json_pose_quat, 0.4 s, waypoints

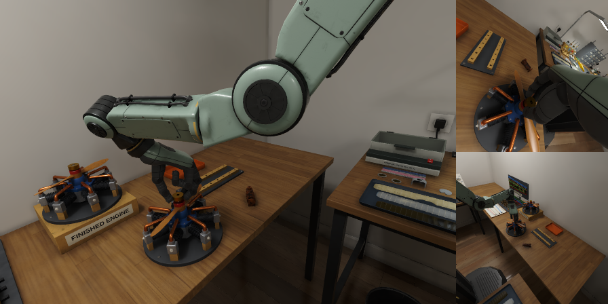R 582 66 138, -1 2 -100, -38 -93 -1, 24, tips 20 33 148, 31 75 150, 8 77 149, -13 52 67. Base. Camera 109 380 475, 62 -69 -38, -76 -65 -5
{"arm": {"position": [0.582, 0.066, 0.138], "rotation": [0.009, -0.981, 0.193, 0.009], "gripper": 0.024, "thumb": [0.020, 0.033, 0.148], "index": [0.031, 0.075, 0.150], "middle": [0.008, 0.077, 0.149], "ring": [-0.013, 0.052, 0.067]}, "base": [0.000, 0.000, 0.000]}

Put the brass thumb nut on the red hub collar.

{"arm": {"position": [0.583, 0.065, 0.137], "rotation": [0.027, -0.997, -0.074, 0.012], "gripper": 0.036, "thumb": [0.019, 0.028, 0.149], "index": [0.031, 0.083, 0.150], "middle": [0.008, 0.083, 0.149], "ring": [-0.013, 0.050, 0.073]}}
